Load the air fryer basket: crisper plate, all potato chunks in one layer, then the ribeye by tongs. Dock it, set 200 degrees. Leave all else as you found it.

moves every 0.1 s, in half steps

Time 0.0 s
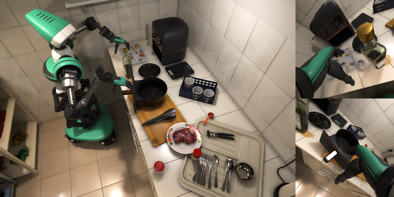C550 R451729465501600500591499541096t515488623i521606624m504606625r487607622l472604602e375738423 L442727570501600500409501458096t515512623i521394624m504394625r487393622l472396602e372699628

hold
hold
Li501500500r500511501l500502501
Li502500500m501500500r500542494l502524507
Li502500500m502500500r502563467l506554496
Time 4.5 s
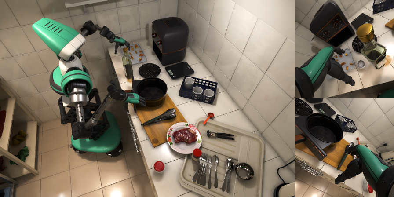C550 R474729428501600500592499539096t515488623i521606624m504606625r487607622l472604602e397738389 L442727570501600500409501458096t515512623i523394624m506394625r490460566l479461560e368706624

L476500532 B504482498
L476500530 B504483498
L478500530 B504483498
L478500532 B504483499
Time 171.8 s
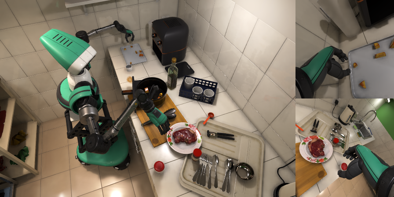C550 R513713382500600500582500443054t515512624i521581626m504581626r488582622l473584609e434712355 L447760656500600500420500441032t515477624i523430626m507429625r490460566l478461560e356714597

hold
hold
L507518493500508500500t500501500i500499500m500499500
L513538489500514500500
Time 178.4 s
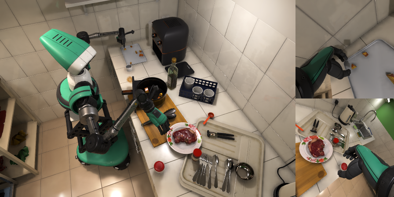C550 R513713382500600500582500443054t515512624i521581626m504581626r488582622l473584609e434711355 L432764644499600500533500406036t515479625i524428625m506428625r490460566l479461559e358715597

L510552503
L504548500
L500532500
L500514500
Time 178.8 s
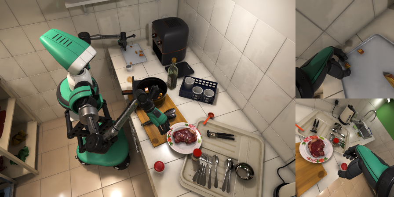C550 R513713382500600500582500443054t515512624i521581626m504581626r488582622l473584609e434711355 L433774644499600500533501406036t515479625i524428625m506428625r490460566l479461559e360717598

L500504500
hold
hold
Lt500495500i500504500m500504500
Lt500494500i500505500m500505500
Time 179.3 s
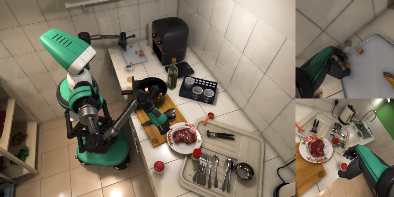C550 R513713381500600500582500443054t515512624i521581626m504581626r488582622l473584609e434711355 L433774644500600500533500406033t514478625i524430625m506430625r490460566l479461559e360717597

Li500505500
L498504500500500500500t501493500i500505500m500505500
L498504502t501494500i500505500m500505500
Lt500493499i500505500m500505500
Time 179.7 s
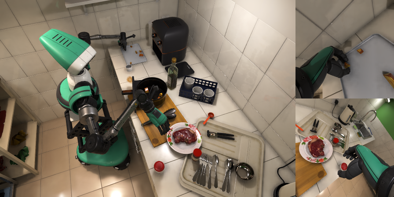C550 R513713381500600500582500443054t515512624i521581626m504581626r488582622l473584609e434711355 L433774644501600500533500406022t515473625i524436626m506436625r490460566l479461559e359717597

Lt500493499i500506500m500505500
Lt500493499i500506500m500505500
Li500506500m500505500
Lt500496500i500506500m500505500
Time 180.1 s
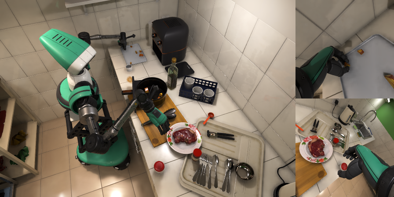C550 R513713382500600500582500443054t515512624i521581626m504581626r488582622l473584609e434711355 L433774644500600501533500406009t515466624i524442626m506442625r490460566l479461559e359717597

Lt500497500i500507499m500505500
Lt500496500i499507499m500505500
Lt500498499i499503499m500501499
Lt501494498i499503499m500502498r500500499l500500499
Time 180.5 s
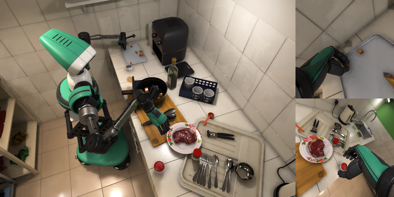C550 R513713381500600500582500443054t515512624i521581626m504581626r488582622l473584609e434711355 L433774644500600501533501406005t515466624i524446626m506445625r490460566l479461559e359717597

Lt501489496i498505498m500504497r500500497l500500497
Lt502488497
Li498506498m500505498r500500497l501500497
L500504498r500500497l501499498
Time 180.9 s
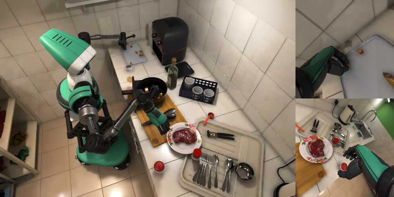C550 R513713381500600500582500443054t515512624i521581626m504581626r488582622l473584609e434711355 L433774644500600501533501406004t515464624i524446626m507445625r490460562l479461556e359717597

Lr500500497l501499498
Lm499506497r500500497l500500498
hold
Lr500499497l500500498
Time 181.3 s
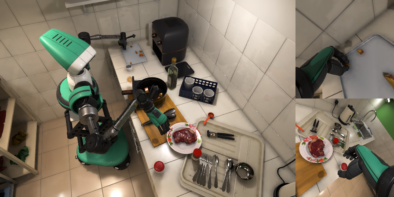C550 R513713381500600500582500443054t515512624i521581626m504581626r488582622l473584609e434711355 L433774644500600501533501406003t515464624i524445626m506445625r491460559l479460554e359717597

hold
hold
Lt501490496i499507497r499499499l500499499
hold
L500498498
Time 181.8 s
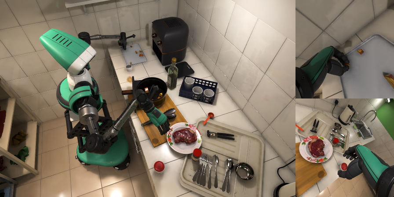C550 R513713381500600500582500443054t515512624i521581626m504581626r488582622l473584609e434711355 L433774644500600501533501406003t515464624i524446626m506445625r490459557l479459552e359717597

L500478498i498506498m500505498r500499499l500499499
L500456500
L500436500
L498430500
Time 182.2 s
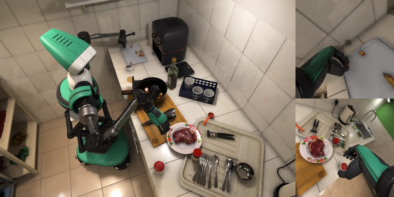C550 R513713382500600500582500443054t515512624i521581626m504581626r488582622l473584609e434711355 L433766644500600500533500406003t515464624i524446626m506445625r490458556l478458551e359715597

L498440500
L500458500
hold
L500494500
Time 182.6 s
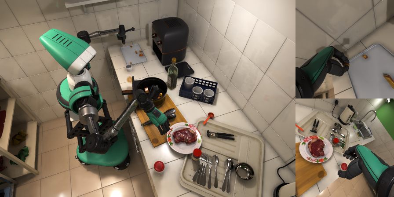C550 R513713382500600500582500443054t515512624i521581626m504581626r488582622l473584609e434711355 L433757644500600500533500406003t515464624i524446626m506445625r490458556l478458551e359714597

hold
hold
L500478500
L502454500
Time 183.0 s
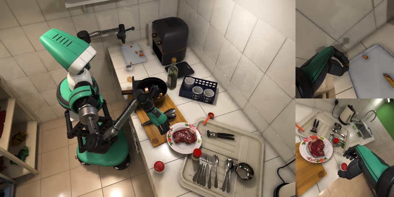C550 R513713382500600500582500443054t515512624i521581626m504581626r488582622l473584609e434711355 L433754644500600500533500406003t515464624i524446626m506445625r490458556l478458551e359714598

L507432487500502500500
L516424471500504500500
L530438443502506498500e518482501
L542464418504508498500e524482500
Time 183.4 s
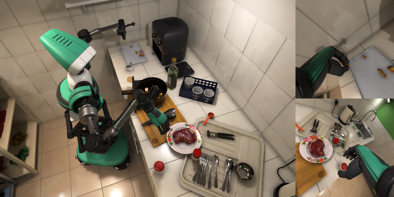C550 R513713382500600500582500443054t515512624i521581626m504581626r488582622l473584609e434711355 L437741638501600501531500405003t515464624i524446626m506445625r490458556l478458551e362711598

L547484406504510498500
L548494404502512498500
L548498404502512498500
L549498406502512498500
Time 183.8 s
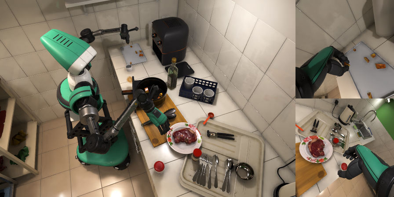C550 R513713382500600500582500443054t515512624i521581626m504581626r488582622l473584609e434712355 L448739615503600504522503402003t515464624i524446626m506445625r490458556l478458551e368709597

L549496406502512498500
L548496404502510498500e551480490
L548496404502510498500e555470486
L548494404504512496500e559470481
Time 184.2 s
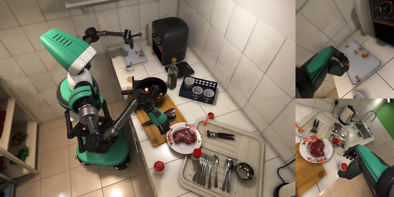C550 R513713382500600500582500443054t515512624i521581626m504581626r488582622l473584609e434711355 L459738595506600506514505401003t515464624i524446626m506445625r490458556l478458551e379706595

L548498404504512496500e562472477
L549496406502512496500e562468473
Re500502500 L549496406502512498500t500490497r500499499e561458465
L549496406502512498500e563450457
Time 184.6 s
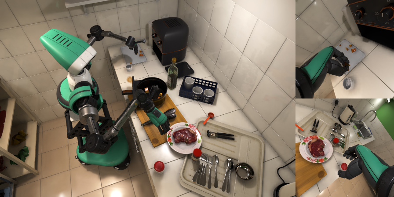C550 R513713382500600500582500443054t515512624i521581626m504581626r488582622l473584609e434712355 L470738575508599508505507400003t515464624i524446626m506445625r490457556l478458551e392699589

L548494404502510496500e560438447
L546496404502510496500e557432437
L547496406504512498500e555436429
L549494406502512498500e552442424
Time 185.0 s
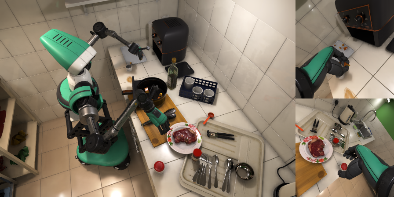C550 R513713382500600500582500443054t515512624i521581626m504581626r488582622l473584609e434712355 L481737555511599509498510400003t514464624i524446626m506445625r490457555l478458551e405685576

L549496406502510496500e550454420
L549496406502510496500e547462416
L547498406504512496500
L548494404504512496500
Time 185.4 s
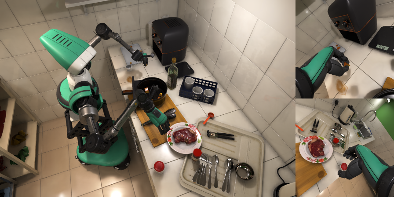C550 R513713382500600500582500443054t515512624i521581626m504581626r488582622l473584609e434711355 L491736535514598511490512401003t514464624i524446626m506445625r490457555l478458551e416678559

L548498404502512496500
L549496406502512496500e542510418
L549496406502512496500e538518421
L548494404504512496500e540542427
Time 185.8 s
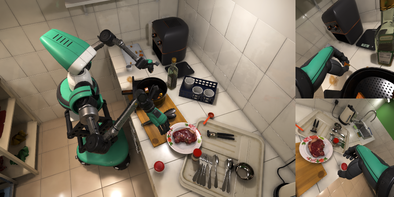C550 R513713382500600500582500443054t515512624i521581626m504581626r488582622l473584609e434712355 L502735514517598511483514403003t514464624i524446626m506445625r490457555l478458551e425681542

L548496404504512496500e542562426
L547504408502512496500e536568425
Re502500500 L542526420502510496500e528568430
L533552437502508496500e519568440
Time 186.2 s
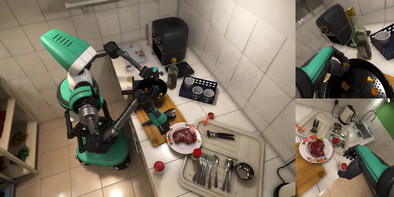C550 R513713381500600500582500442054t515512624i521581626m504581626r488582622l473584609e434712355 L512739496519597512476516404003t514464624i524446626m506445625r490457555l478458551e433695526

L519572462e512564469
L507584485e508560495
L502588500500502498500e509560507
L500582502e505556510
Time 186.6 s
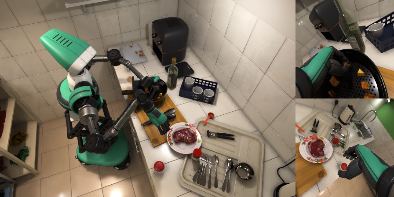C550 R513713382500600500582500443054t515512624i521581626m504581626r488582622l473584609e434712355 L514756493520597512474517405002t514463624i524447626m506446625r490457555l478458551e436708521

L498568502e502548506
L498548500
L500524500
hold
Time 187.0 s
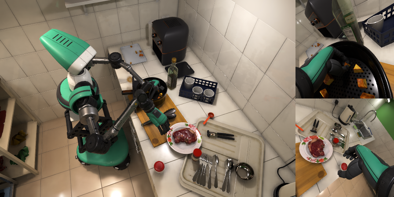C550 R513713381500600500582500443054t515512624i521581626m504581626r488582622l473584609e434712355 L514765493521597512474517405002t514463624i524446626m506446625r490457555l478458551e436715522

hold
hold
Lt501495499i499503499m500503499
Lt499500500i500501500m500501500
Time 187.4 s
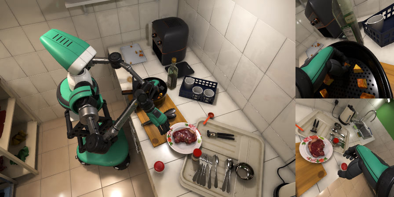C550 R513713382500600500582500443054t515512624i521581626m504581626r488582622l473584609e434712355 L514765493521597512474517405003t514464624i524446626m506445625r490457555l478458551e436715522

Lt500501500i500499500m500499500
Lt500502500i500498500m500498500
Lt500502500i500498500m500497500
Lt500503500i500497500m500497500
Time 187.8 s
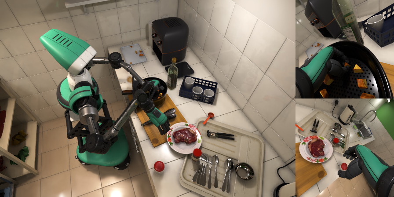C550 R513713382500600500582500443054t515512624i521581626m504581626r488582622l473584609e434712355 L514765493521597512474517405008t514466624i524444626m506443625r490457555l478458551e436715522

Lt501508500i500489500m500490500r500502504l500501503
Lt501513500i499486500m500486500r500501503
Lt501510500i499488499r500502506l501502506
Lt500505500r500501504
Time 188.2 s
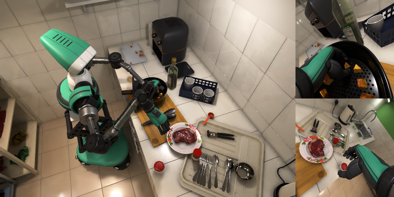C550 R513713382500600500582500443054t515512624i521581626m504581626r488582622l473584609e434712355 L514765493521597512474517405033t515478624i523430625m506429625r490459561l479460556e436715522

Ll500500503
Lr500500502l500500502
Lr500500502l500500502
Lr500500502
Lr500500502
L500498500r500500502
L500486500
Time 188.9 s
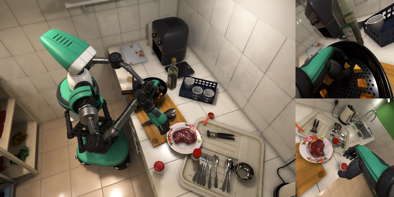C550 R513713382500600500582500443054t515512624i521581626m504581626r488582622l473584609e434712355 L514765493521597512474517405035t515478624i523429625m506428625r490460565l478460559e436715522

L500464500
L498438500
L498416500
L497404510
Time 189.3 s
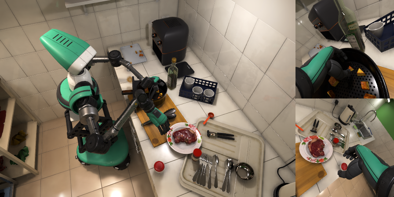C550 R513713382500600500582500443054t515512624i521581626m504581626r488582622l473584609e434712355 L514753493521597512474517405035t515478624i523429625m506428625r490460566l478460559e436709522

L492402527500498500500
L484424551498496502500e492456551
L476458580498494504500e486456577
L472486601496492504500e483466592
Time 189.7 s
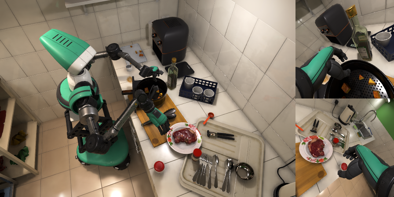C550 R513713381500600500582500443054t515512624i521581626m504581626r488582622l473584609e434711355 L510737503520597511476516404035t515478624i523429625m506428625r490460566l478460559e434700532

L469500609496492504500e475466594
L467506609496492506500e465460591
L466506607496490506500e463472585
L468504605496490506500e458486580
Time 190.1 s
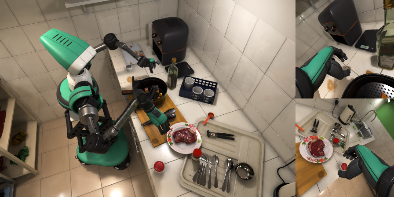C550 R513713382500600500582500443054t515512624i521581626m504581626r488582622l473584609e434711355 L504738523517598510481513403035t515478624i523429625m506428625r490460566l478460559e427693552

L468504607496492504500e458482572
L468506607498492504500e449482570
L468504607498492504500e451490564
L468504605496492506500e453500560
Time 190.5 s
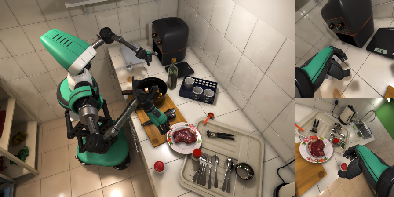C550 R513713382500600500582500443054t515512624i521581626m504581626r488582622l473584609e434711355 L496739548513599508487510401035t515478624i523429625m506428625r490460566l478460559e417690567

L468504605496492506500e448504558
L468504605496492506500
L468504605496492504500
L468504605496492504500
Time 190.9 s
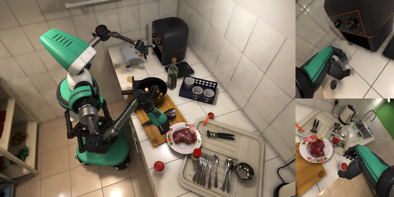C550 R513713382500600500582500443054t515512624i521581626m504581626r488582622l473584609e434711355 L490740568509599506491507401035t515478624i523429625m506428625r490460566l478460559e406692579

L468504605498492504500e451508538
L468504605498492504500e454506532
L468504605498492504500e456506528
L468506607496492504500
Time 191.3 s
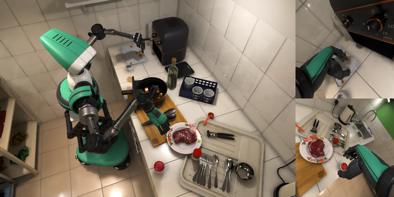C550 R513713382500600500582500443054t515512624i521581626m504581626r488582622l473584609e434712355 L483741590506600504497504400035t515478624i523429625m506428625r490460566l478460559e396694586

L468504607496492504500
L468504605498490504500
L468504605498492504500e475510514
L468510603498492502500
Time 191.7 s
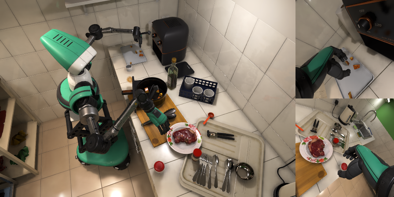C550 R513713382500600500582500443054t515512624i521581626m504581626r488582622l473584609e434712355 L476742612502600502503502400035t515478624i523429625m506428625r490460566l478460559e389697590

L470522599498492502500
L476544580498494502500
L484566553500496502500
L492574525
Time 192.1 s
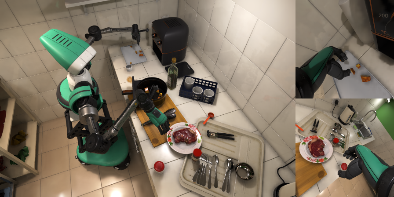C550 R513713382500600500582500443054t515512624i521581626m504581626r488582622l473584609e434711355 L470749631500600500508500400035t515478624i523429625m506428625r490460566l478460559e387702592

L497562508
L500538500500500500500
L500516498
hold
